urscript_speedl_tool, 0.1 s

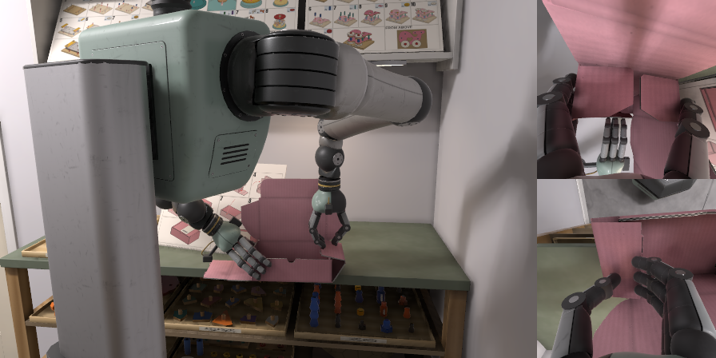R 158 416 1128, 0 100 3, -100 0 7, 16, tips 0 -17 143, 23 16 145, 0 17 146, -23 17 145. L -36 467 1133, 76 65 8, -10 0 99, 126, tips 0 84 141, 23 -71 147, 0 -78 145, -23 -73 146. Base. Camera 508, 0 21 98, 100 2 0

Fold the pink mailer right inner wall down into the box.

speedl(in_tool([0.002, -0.011, 0.003, 0.00, 0.00, 0.00]), a=5) # right
rq_move(229) # right
set_thumb([0.000, 0.020, 0.000]) # right
set_index([0.000, -0.020, 0.000]) # right
set_middle([0.000, -0.020, 0.000]) # right
set_ring([0.000, -0.024, 0.001]) # right
speedl(in_tool([0.000, 0.000, 0.000, 0.00, 0.00, 0.00]), a=5) # left
rq_move(0) # left
set_thumb([0.000, 0.000, 0.000]) # left
set_index([0.000, 0.000, 0.000]) # left
set_middle([0.000, 0.000, 0.000]) # left
set_ring([0.000, 0.000, 0.000]) # left
set_base([0.000, 0.000, 0.00])
